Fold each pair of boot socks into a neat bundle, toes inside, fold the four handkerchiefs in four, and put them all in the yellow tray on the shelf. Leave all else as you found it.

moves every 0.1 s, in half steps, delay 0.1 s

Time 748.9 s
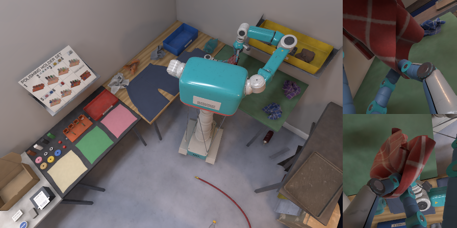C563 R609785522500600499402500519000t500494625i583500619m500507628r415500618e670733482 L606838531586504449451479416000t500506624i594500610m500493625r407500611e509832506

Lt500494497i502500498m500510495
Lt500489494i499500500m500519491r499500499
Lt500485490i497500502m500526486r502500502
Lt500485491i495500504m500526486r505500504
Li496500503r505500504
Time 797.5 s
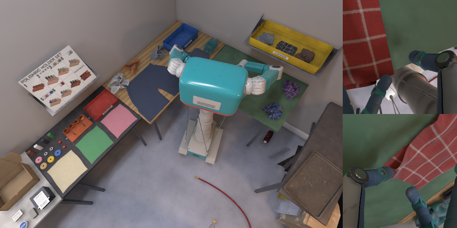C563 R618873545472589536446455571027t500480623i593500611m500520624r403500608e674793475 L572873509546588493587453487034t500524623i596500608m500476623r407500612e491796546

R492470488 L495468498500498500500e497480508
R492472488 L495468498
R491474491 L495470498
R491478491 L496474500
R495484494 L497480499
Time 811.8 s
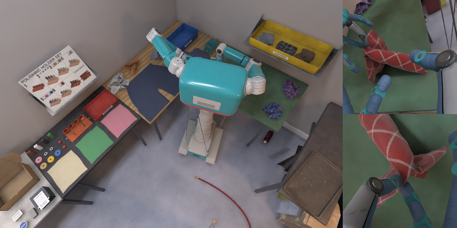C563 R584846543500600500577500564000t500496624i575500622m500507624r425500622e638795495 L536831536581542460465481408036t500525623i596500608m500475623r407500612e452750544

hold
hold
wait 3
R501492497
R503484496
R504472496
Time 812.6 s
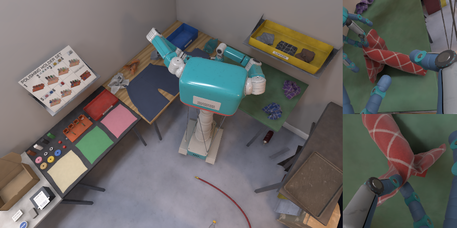C563 R585845543500600500577500564000t500496624i575500622m500507624r425500622e639795495 L536831536581542460465481408036t500525623i596500608m500475623r407500612e452750544

R505462493
R509450491
R512442489
R514436488e523466506
R517438485e533450508
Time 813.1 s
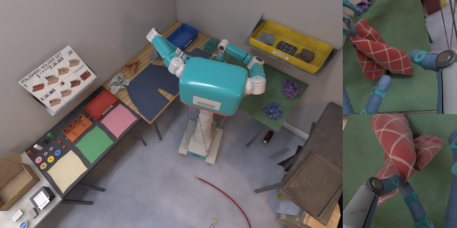C563 R586835541500600500577500564000t500496624i575500622m500507624r425500622e642791496 L536831536581542460465481408036t500525623i596500608m500475623r407500612e452750544

R517438485e536438509
R518440482e534442505
R521438480e535438503
R523440479e535442498
R527442478e537442493
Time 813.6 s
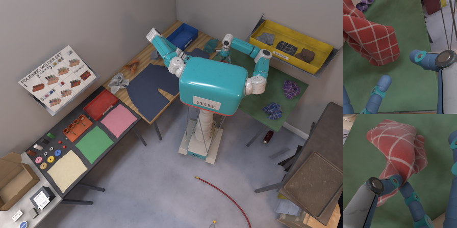C563 R592817537500600500576500564000t500496624i575500622m500507624r425500622e651776497 L536831536581542460465481408036t500525623i596500608m500475623r407500612e452751544

R527442478e532444493
R529442477e534452487
R529446474e533446486
R531446473e534448483
R530450471497502499500e529464481
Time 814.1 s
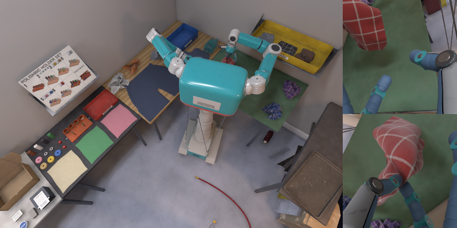C563 R600802531500600501576500564000t500496624i575500622m500507624r425500622e660761494 L536831536581542460465481408036t500525623i596500608m500475623r407500612e451751543

R530448471e529456478
R532456470e533452472
R529460474
R524470477
R514478484
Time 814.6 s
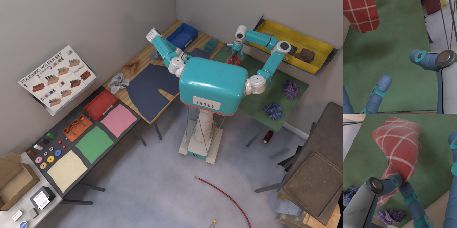C563 R608791523500600500577500564000t500496624i575500622m500507624r425500622e669750488 L536831536581542460465481408036t500525623i596500608m500475623r407500612e452751544

R509486491
hold
hold
hold
hold
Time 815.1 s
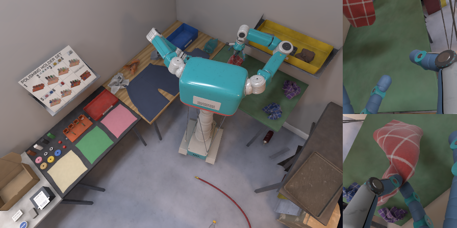C563 R610788522500600500577500564000t500496624i575500622m500507624r425500622e671748486 L536831536581542460465481408036t500525623i596500608m500475623r407500612e452750544

hold
hold
hold
hold
hold
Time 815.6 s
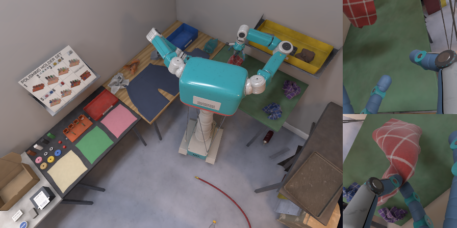C563 R610788522500600500577500564000t500496624i575500622m500507624r425500622e671748486 L536831536581542460465481408036t500525623i596500608m500475623r407500612e452750544

hold
hold
L504500498499500498500
L511504495500500496500
L521508492498498492500
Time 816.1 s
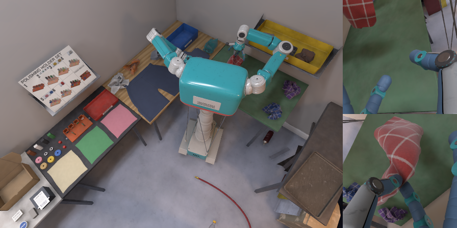C563 R610788522500600500577500564000t500496624i575500622m500507624r425500622e671748486 L537831536582541460465481408036t500525623i596500608m500475623r407500612e452751544

L532514488496496488500
L545518486495492485500
L552520483493492481500e521564512
L556520483492492479500e531564513
L560520481492492479500
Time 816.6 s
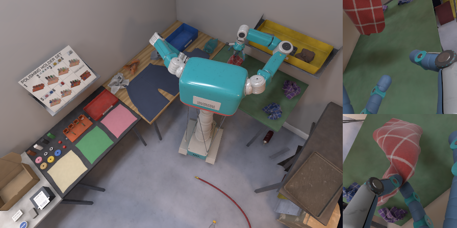C563 R610789522500600500577500564000t500496624i575500622m500507624r425500622e671749486 L546835534588530462467481408036t500525623i596500608m500475623r407500612e455763546

L561520478493492481500
L559516479494492483500
R498496496 L559512479495492485500
L557512480495494485500
L549510482495496487500
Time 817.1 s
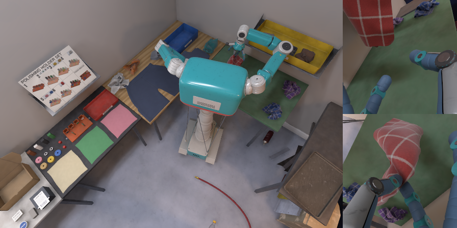C563 R610788522500600500577500564000t500496624i575500622m500507624r425500622e671749486 L562840529594512467470480407036t500525623i596500608m500475623r407500612e462781547

L539506485497496490500
L526502489497496495500
L516500492498498496500
L507500496
hold
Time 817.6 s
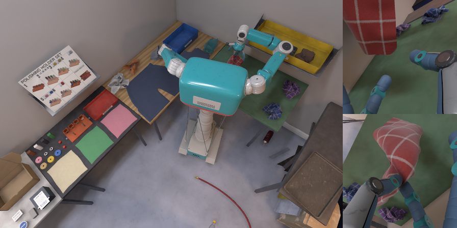C563 R610788522500600500577500564000t500496624i575500622m500507624r425500622e671748486 L572842526595504470471479406036t500525623i596500608m500475623r407500612e468791545

hold
L499496498
hold
R499498498500502500500 L501496497500498500500
R499498498500504500500 L502498499
R499498498500508500500 L504498500500494500500
R499496498502512499500 L507498501500492500500
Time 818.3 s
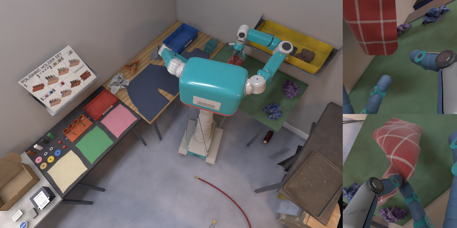C563 R610788522500600499578500563000t500496624i575500622m500507624r425500622e671748486 L572842526596504471472479406036t500525623i596500608m500475623r407500612e468792545

R501496497502518499500 L509498500500490500500
R501498497500522500500 L513496500502488499500
R499498498500522500500 L513498500500486500500
R499496498500522500500 L513498500500486500500
R499496498500524500500 L513498500500486500500
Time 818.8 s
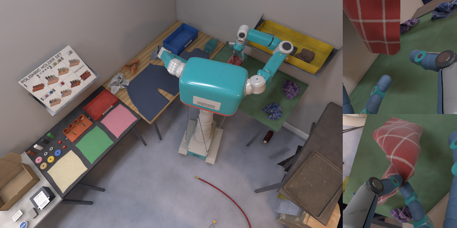C563 R610789522500600500586500551000t500496624i575500622m500507624r425500622e671748486 L575842527598504479480480404036t500525623i596500608m500475623r407500612e466797542

R499498498501524502500 L513498500500486500500
R499498498503524501500 L514498502500486500500
R499498498502522499500 L514496502499486498500
R499496498500522500500 L513496500501486497500e494536470
R499496498500524500500 L513498500502486499500e494540465
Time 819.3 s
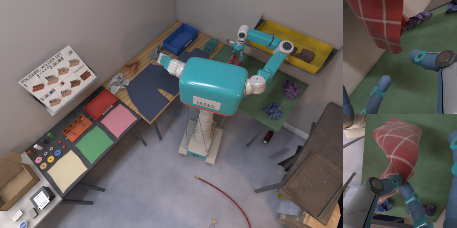C563 R610788522500600501596500529000t500496624i575500622m500507624r425500622e671747485 L579842528600503493494479402036t500525623i596500608m500475623r407500612e463806535

R501498497500524500500 L515498499500486500500e495544458
R501498497500524500500 L515498499498486501500e494548454
R499498498500524500500 L514498502500486500500e498550447
R499498498500524500500 L514498502500486500500e500554437
R499496498500522500500 L515496499500486500500e504558428
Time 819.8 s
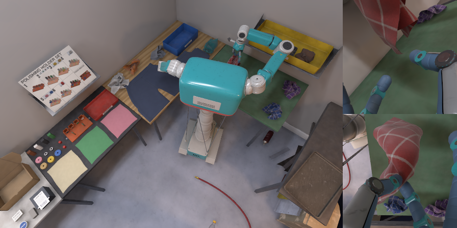C563 R610789522500600500600500507000t500496624i575500622m500508624r425500622e671746485 L583842529600503506507479402036t500525623i596500608m500475623r407500612e462818524

R499496498502520499500 L513498500500486500500e510558421
R499496498502518499500 L512498501500488500500
R499498498500516500500 L507498501500490500500
R500498500500510500500 L504498500500494500500
R500498500500506500500 L502498499500496500500
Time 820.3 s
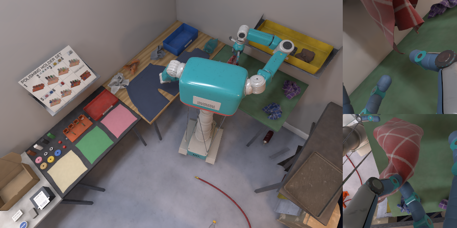C563 R610788522500600500599500489000t500496624i575500622m500508624r425500622e671746485 L586842530598503517518479404036t500525623i596500608m500475623r407500612e464831504

L502498499
hold
hold
hold
hold
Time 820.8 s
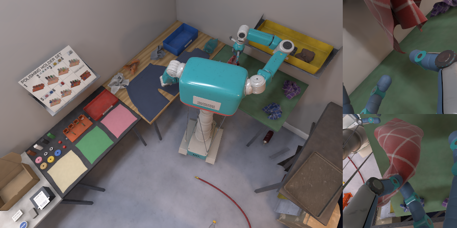C563 R610788522500600500599500486000t500496623i575500622m500508624r425500622e671746485 L587842530598503519519479404036t500525623i596500608m500475623r407500612e465833501

hold
hold
hold
hold
hold
hold
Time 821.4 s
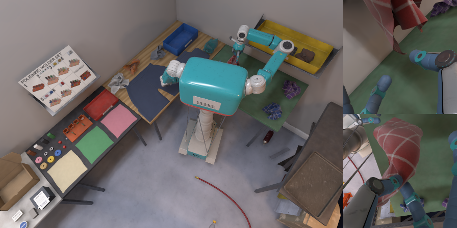C563 R610788522500600500599500486000t500496623i575500622m500508624r425500622e671746485 L587842530598503519519479404036t500525623i596500608m500475623r407500612e465833501

hold
L503496501
L507496501
L514498502
L522500504
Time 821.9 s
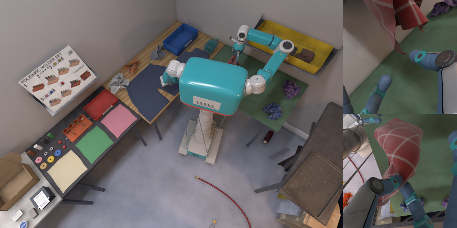C563 R610788522500600500599500486000t500496623i575500622m500508624r425500622e671746485 L588842531598503519519479404036t500525623i596500608m500475623r407500612e466834501

L529500508
L534498510
L536500509
L536500509
L531500509
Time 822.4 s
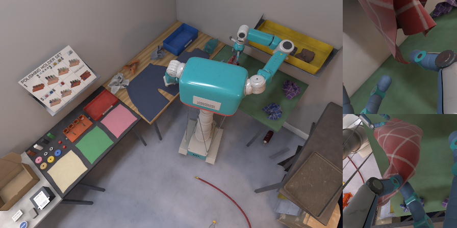C563 R610788522500600500599500486000t500496623i575500622m500508624r425500622e671746485 L595842533598503519519479404036t500525623i596500608m500475623r407500612e474835503

L526498507
L515498504
L509498500
L503498501
hold
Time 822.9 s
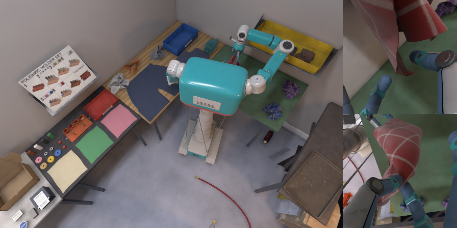C563 R610788522500600500599500486000t500496623i575500622m500508624r425500622e671746485 L601843535598503519519479404036t500525623i596500608m500475623r407500612e480835504

hold
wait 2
Lt500496500m500505500
hold
Lt500496500m500505500
Lt500496500m500506500
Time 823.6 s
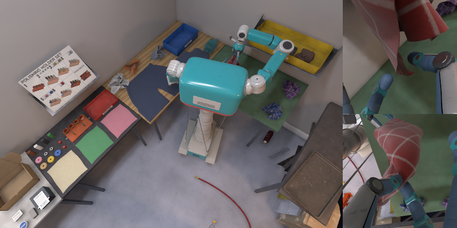C563 R610788522500600500599500486000t500496623i575500622m500508624r425500622e671746485 L601843535598503519519479404029t500521623i596500608m500479623r407500612e480835505

Lt500496500m500506500
Lt500496500m500506499
Lt500496500m500506499
Lt500496500m500505500
Lt500496500m500505500
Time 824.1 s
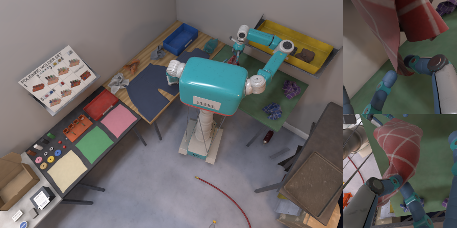C563 R610788522500600500599500486000t500496623i575500622m500508624r425500622e671746485 L601843535598503519519479404015t500515623i596500608m500487623r407500612e480835505

Lt500496500m500505500
Lt500495500m500505500
Lt500495500m500505500
Lt500495500m500505500
Lt500495500m500505500
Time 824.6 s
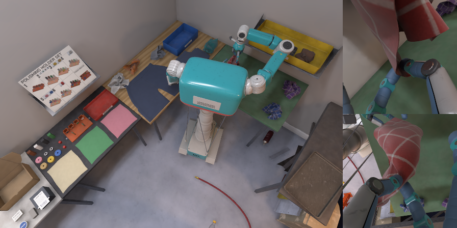C563 R610788522500600500599500486000t500496623i575500622m500508624r425500622e671746485 L601843535598503519519479404001t500508623i596500608m500493624r407500612e480835505

Lt500495500m500506502
Lt500494499m500508500
Lt500493499
Lt500495498
Lt500490494i498500502m500517492r498500498
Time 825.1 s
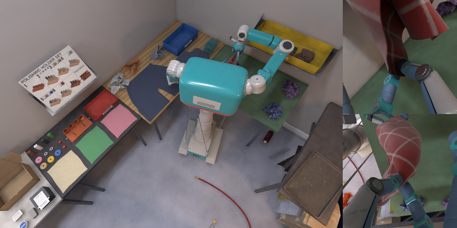C563 R610788522500600500599500486000t500496623i575500622m500508624r425500622e671746485 L601843535598503519519479404000t500506625i596500608m500494628r407500612e480835505

Lt500486491i495500504m500525487r501500500
Lt500484490i495500504m500527485r503500503
Li495500504r504500503
Li495500504r503500502
Li495500504r503500502
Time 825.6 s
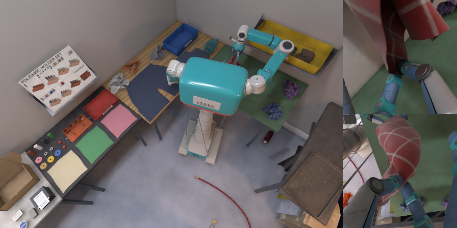C563 R610788522500600500599500486000t500496623i575500622m500508624r425500622e671746485 L601843535598503519519479404000t500506625i591500613m500496627r412500615e480835505

Li494500504r504500503
Li494500504r504500503
Li494500503r503500502
Li494500503r500500499
Li494500503r499500499
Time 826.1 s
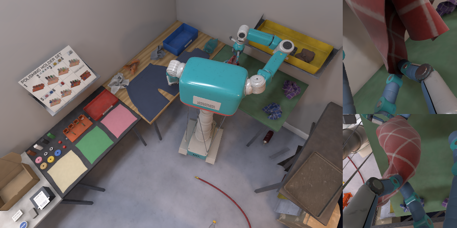C563 R610788522500600500599500486000t500496623i575500622m500508624r425500622e671746485 L601843535598503519519479404000t500506625i583500618m500496627r416500618e480835505

L501496497i495500503
R503498496 L501494497499500503500i495500502e507510479
R505498493500498500500 L499490498498500505500e512518456
R512500487500494500500 L498482496497502508500e523524435
R517502485500490500500 L494480501496500513500e534524420
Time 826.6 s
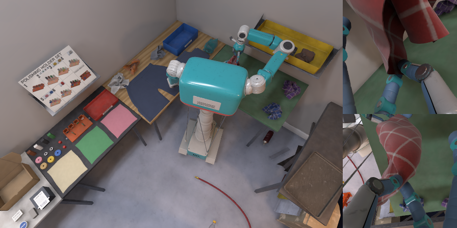C563 R611789521500600500599500487000t500496623i575500622m500508624r425500622e672746485 L601842535598506519520479404000t500506625i575500622m500496627r419500620e481837500

R521504480500486500500 L487478506493496521500
R525506478500484500500 L486476507492496529500
R527508478500484500500 L487472509490496530500
R528510479500484500500 L488468508490496530500
R526510480500484500500 L491466504492496529500
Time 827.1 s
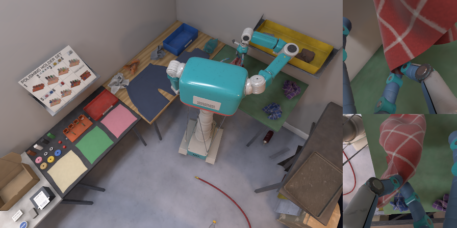C563 R617791516500600501600500501000t500496623i575500622m500508624r425500622e678747479 L598836537594529520527478406000t500506625i575500622m500496627r419500620e491841485

R523510479499482498500 L493466499493498530500
R521510480497482499500 L495464498491498531500
R521510483498484501500 L497464499490496530500
R517512485500486500500 L499464498492496529500
R517512485500486500500 L498464496492498529500
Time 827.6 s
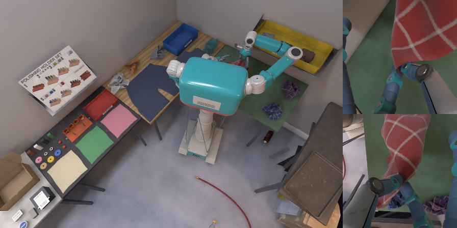C563 R623794512500600500599500515000t500496623i575500622m500508624r425500622e683750473 L597829537583552519535479409000t500506625i575500622m500496627r419500620e501839492

R515512486500484500500 L498464496490498530500
R515514486500484500500 L498464496491498531500e540464570
R516516487500484500500 L498462496493498530500e532456580
R514516488500484500500 L499462498492496529500m500524486e532450578
R512514487500486500500 L499460498490496530500e536444571
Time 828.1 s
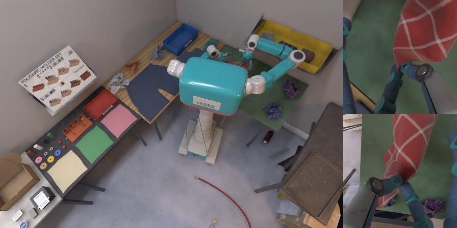C563 R628799508500600500595500531000t500496623i575500622m500508624r425500622e687752468 L596819536563576516543483411000t500506625i575500622m500497627r419500620e512830508

R512514487500486500500 L498458496490498530500e538438566
R512516487500484500500 L500458496492498529500e537434560
R510518488500482500500 L500458496492498529500e533428562
R511518490500482500500 L502454495492498529500e521406577
R511518490500482500500 L504452496492496529500e515388582
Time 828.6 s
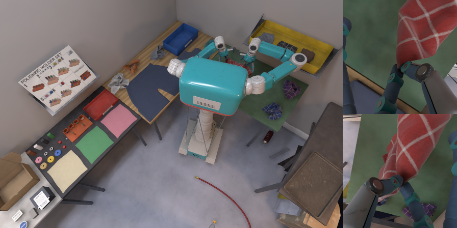C563 R631804505500600500590500545000t500496623i575500622m500508624r425500622e689755464 L596809535540591510549488414000t500506625i575500622m500498626r419500620e522813526

R508518489500482500500 L506450495492496529500e518384567
R508520489500482500500 L506450490492496529500e526386547
R507520492500482500500 L510448488492498529500e531388531
R506520490500484500500 L512448487491498527500e533396517
R505516493500486500500 L510452488491496522500e530414505
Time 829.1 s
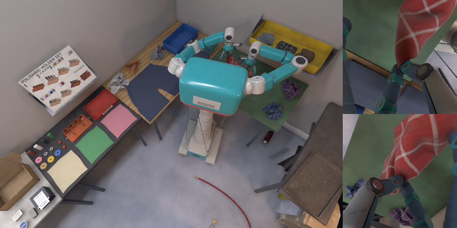C563 R633810503500600500581500559000t500496623i575500622m500508624r425500622e691758461 L597797533513599504554496416000t500507625i575500622m500498626r419500620e528783542

R504512494500488500500 L506462490494498519500e524432499
R502508495500492500500 L505474493497500513500e519450497
R501504497500496500500 L504484494498500505500e506472499
R499500498500498500500 L501490497499498503500
hold
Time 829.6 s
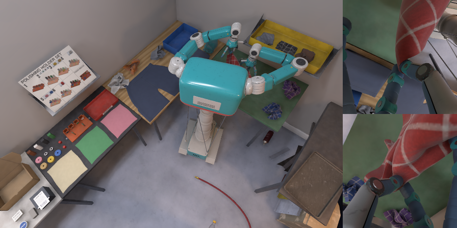C563 R635813503500600500576500565000t500496623i575500622m500508624r425500622e692760459 L599790531501600500556500417000t500507625i575500622m500499626r419500620e533766542

hold
hold
hold
hold
hold
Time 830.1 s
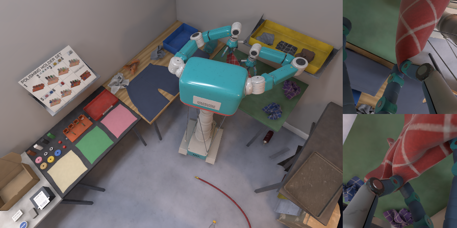C563 R634813503500600500576500565000t500496623i575500622m500508624r425500622e692760459 L599790531500600500556500417000t500507625i575500622m500499626r419500620e534765542

hold
hold
hold
Rt500510493i503500499m500483488r497500499
Rt500497497i512500494m500497495r491500495
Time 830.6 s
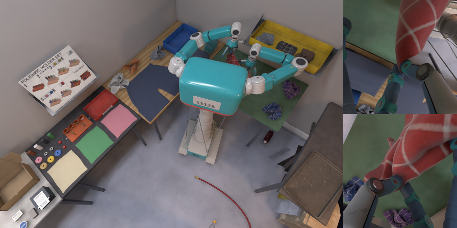C563 R634813503500600500576500565000t500496623i575500622m500508624r425500622e692760459 L599790531500600500556500417000t500507625i575500622m500499626r419500620e534765542

Rt500485500i513500493m500511499r485500491
Rt500483501i513500491m500514500
Rt500485502i510500493m500515502r490500493
Rt500494500i509500493m500508501r494500496
Rr496500497
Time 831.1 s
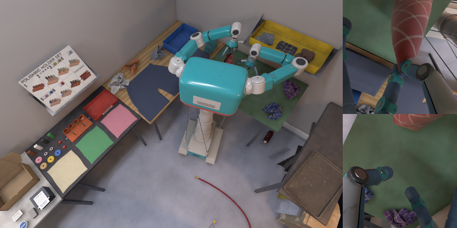C563 R634813503500600500576500565028t500479623i593500612m500520623r409500612e692760459 L599790531500600500556500417000t500507625i575500622m500499626r419500620e534765542

Rr497500497
Rr497500498
hold
R501500497
R504502496
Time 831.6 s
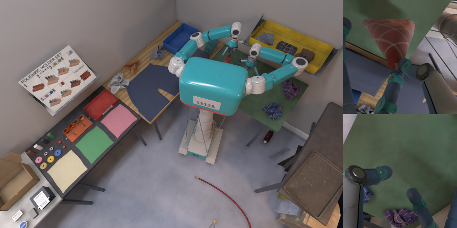C563 R634813503500600500576500565030t500478623i596500609m500522623r403500608e692760459 L599790531500600500556500417000t500507625i575500622m500499626r419500620e534765542

R509506491501500502500
R512512487504500504500
R512520485511500508500
R511526486516498514500
R510528488519498520500
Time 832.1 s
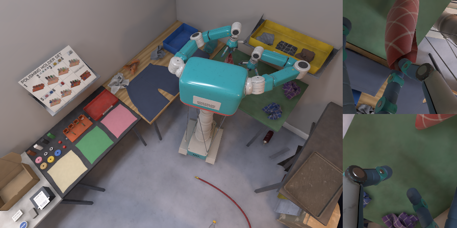C563 R637817501497600504576500565030t500478623i596500608m500522623r404500608e694761453 L599790531500600500556500417000t500507625i575500622m500499626r419500620e534765542

R508528489522498521500
R506528490522500521500
R504528491522500521500
R504528494522498522500
R502526495522498522500
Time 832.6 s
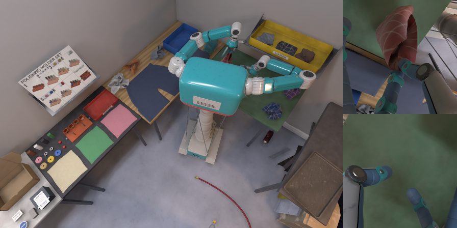C563 R639825499479595522575501566030t500478623i596500608m500522623r404500608e699764434 L599790531500600500556500417000t500507625i575500622m500499626r418500620e534765542

R499526498522500521500
R497524499522500521500
R496524500522498521500
R493524499522498521500
R491524500522500521500
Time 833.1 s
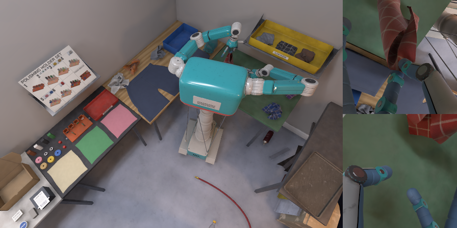C563 R638833499460582542573502568030t500478623i596500608m500522623r404500608e699766421 L599790531500600500556500417000t500507625i575500622m500499626r418500620e534765542

R492522502522500521500
R490522503522498521500
R488522504522498521500
R488520504522500521500 L499498498
R488520504521500519500e492546484
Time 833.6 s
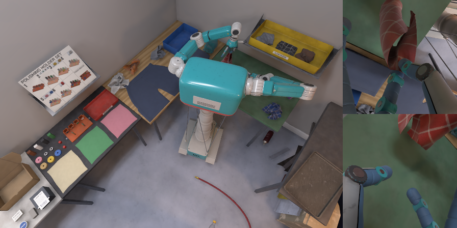C563 R635840500445563555572502569030t500478623i596500608m500522623r404500608e698771416 L599790531500600500556500417000t500507625i575500622m500499626r418500619e534765542

R489520505520500517500
R487520506522498518500
R486520507523498520500
R484520508523498520500
R480518510523500520500
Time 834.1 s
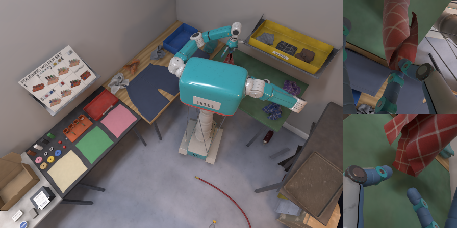C563 R633845502436543564572501570030t500478623i596500608m500522623r404500608e691793406 L599790531500600500556500417000t500507625i575500622m500499626r418500619e534766542

R481518512522500518500
R482518509520498517500
R484514508516498514500
R486510507513500512500
R491504504508500507500
